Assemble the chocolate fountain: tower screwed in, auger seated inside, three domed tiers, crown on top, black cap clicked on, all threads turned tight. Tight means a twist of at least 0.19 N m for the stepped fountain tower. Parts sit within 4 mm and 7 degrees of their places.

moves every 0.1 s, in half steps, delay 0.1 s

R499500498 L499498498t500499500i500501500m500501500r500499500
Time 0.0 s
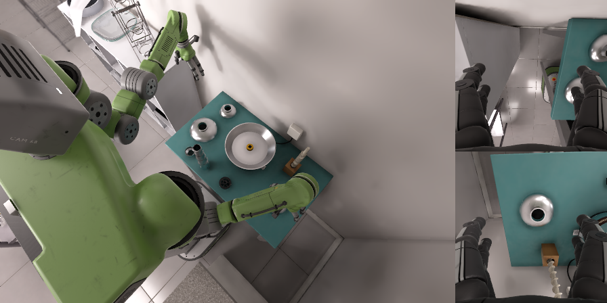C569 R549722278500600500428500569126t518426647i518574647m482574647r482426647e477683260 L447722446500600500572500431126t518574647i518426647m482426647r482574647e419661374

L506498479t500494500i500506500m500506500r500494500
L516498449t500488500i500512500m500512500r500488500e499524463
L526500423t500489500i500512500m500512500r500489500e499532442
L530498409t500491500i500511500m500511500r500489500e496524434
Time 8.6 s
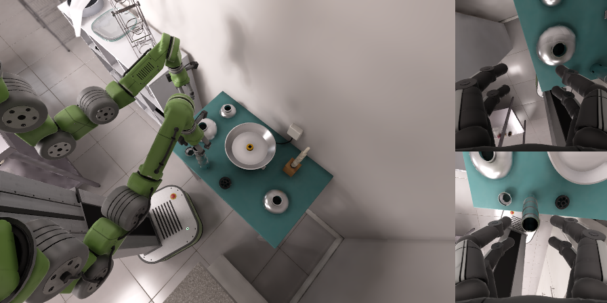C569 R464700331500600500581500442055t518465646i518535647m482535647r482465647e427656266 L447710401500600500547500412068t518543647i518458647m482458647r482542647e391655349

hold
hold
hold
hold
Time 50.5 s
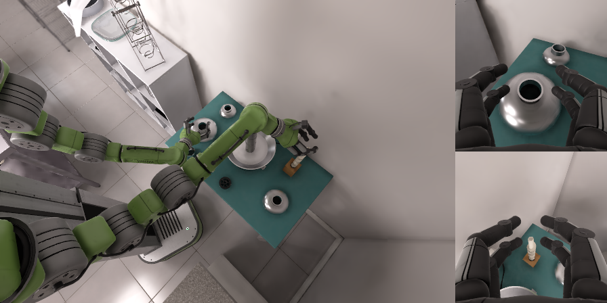C569 R568684324581558490487501401027t519478647i518522646m482522646r482478646e459654279 L460745378530544584594500466068t518542647i518458647m482458647r482542647e368690325

R516536497
R518544497497500499500
R514538498t500503500i500498500m500497500r500502500
R506528498t500505500i500496500m500495500r500504500
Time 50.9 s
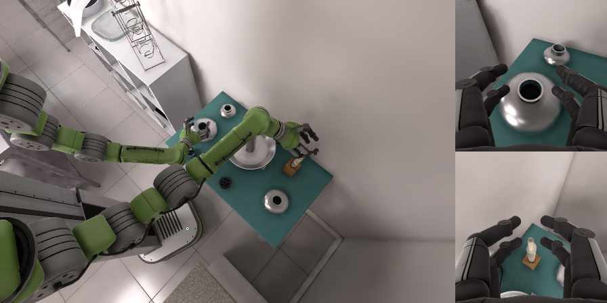C569 R571690324581557489487500401027t519478647i518522646m482522646r482478646e461654280 L460745378530544584594500466068t518542647i518458647m482458647r482542647e368690325

R501516497t500505500i500496500 L497500499
Rt500505500i500495500m500495500r500504500
Rt500505500i500496500m500495500r500504500
Rt500505500i500495500m500495500r500504500
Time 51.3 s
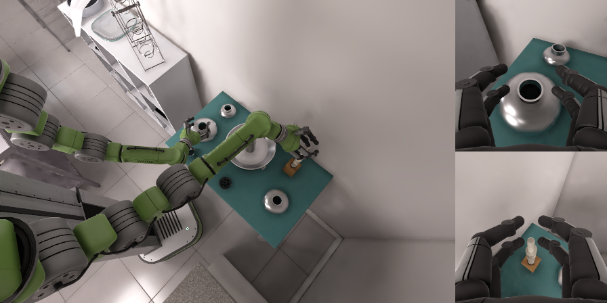C569 R573695323581557489487499401018t519484647i518517646m482517647r482482646e462655281 L460745378530544584594500466068t518542647i518458647m482458647r482542647e368690325

R497500499t500505500i500495500m500495500r500504500
Rt500505500i500495500m500495500r500504500
R497500499t500505500i500495500m500495500r500504500
Rt500505500i500495500m500499500r500499500
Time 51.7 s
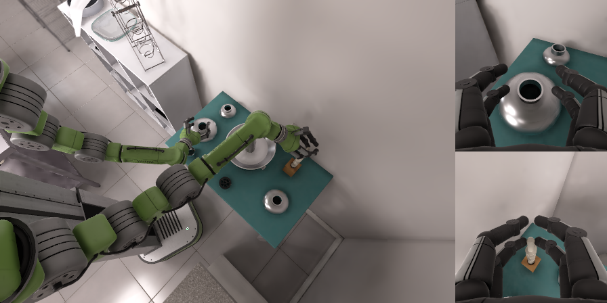C569 R572695323581557489487499401006t519490647i518512646m482512647r482486646e462655281 L460745378530544584594500466068t518542647i518458647m482458647r482542647e368690325

Rt500504500i500495500m500500499r500499500
R497496499i500495500
R497476499t500503498i500496498m500493498r500506498
R497454499i500496497r500507498
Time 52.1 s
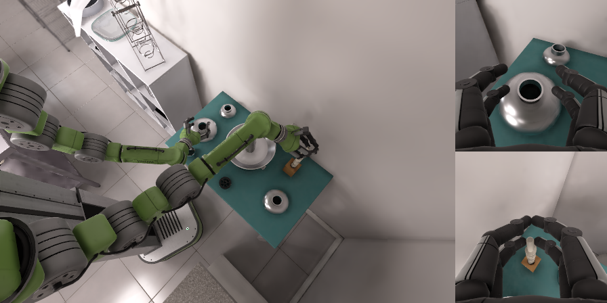C569 R572695323581557489487499401000t519494647i518508647m482511647r482485647e462655281 L460745378530544584594500466068t518542647i518458647m482458647r482542647e368690325

R497434499t500504498i500495497m500493498r500507498
R495426497
R490418501
R480416504
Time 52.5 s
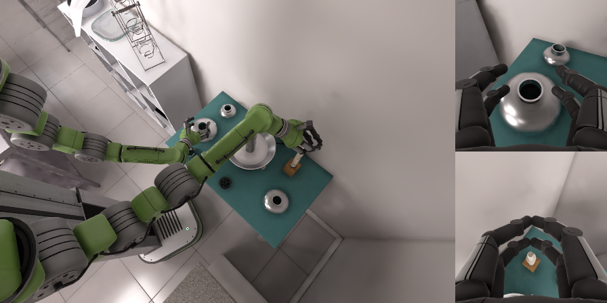C569 R572683323581557489487500401000t519495646i518507646m482505645r482491645e462651280 L460745378530544584594500466068t518542647i518458647m482458647r482542647e368690325

R469412509
R458410513
R453406517
R449404518t500503499i500496499
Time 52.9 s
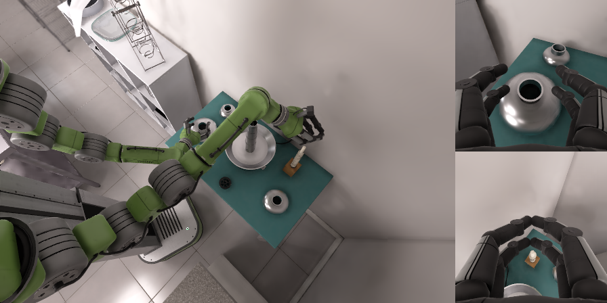C569 R567665326581557489487500401000t519495646i518507646m482505645r482491645e459646281 L460745378530544584594500466068t518542647i518458647m482458647r482542647e368690325

R447406517
R447408519i500496498
R449406518
R449406518
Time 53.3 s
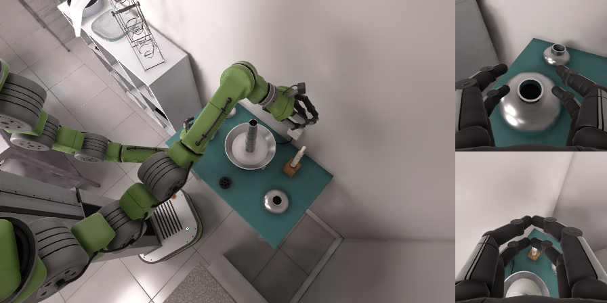C569 R556646330582557489487500401000t519495647i518508647m482505645r482491645e455639284 L460745378530544584594500466068t518542647i518458647m482458647r482542647e368690325

R448406516t500503498
R448406516
R447406517
R447410517t500502499e491458530 Le502498499
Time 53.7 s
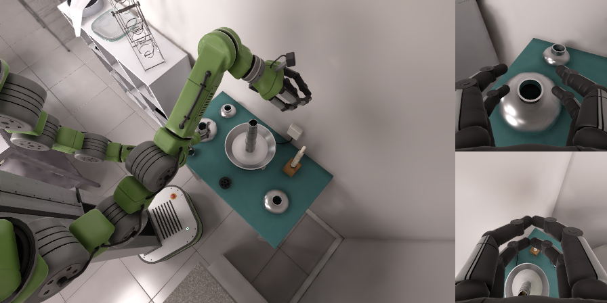C569 R546627334582557489487500401000t519495646i518508646m482505645r482491645e452628288 L460745378530544584594500466068t518542647i518458647m482458647r482542647e368690325

R441420520
R435438526
R425462529
R423480530
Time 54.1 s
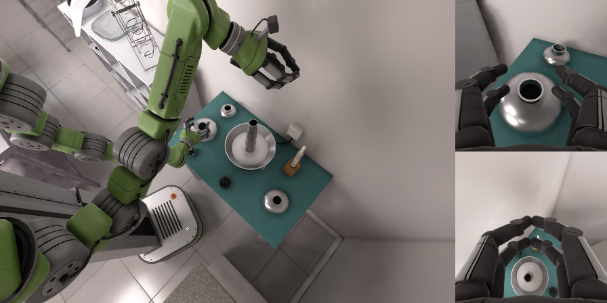C569 R534610339581557489487500401000t519495646i518508646m482505645r482491645e448619293 L460745378530544584594500466068t518542647i518458647m482458647r482542647e369690325

R440490523
R462496514
R483500505
R496500499
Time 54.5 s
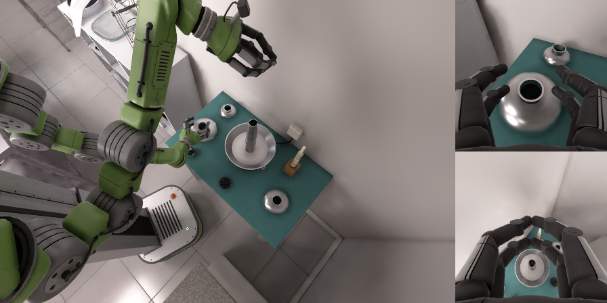C569 R522608344582557489487499401000t519495646i518508646m482505645r482491645e442617296 L459745378530544584594500466068t518542647i518458647m482458647r482542647e369690325

hold
hold
hold
hold
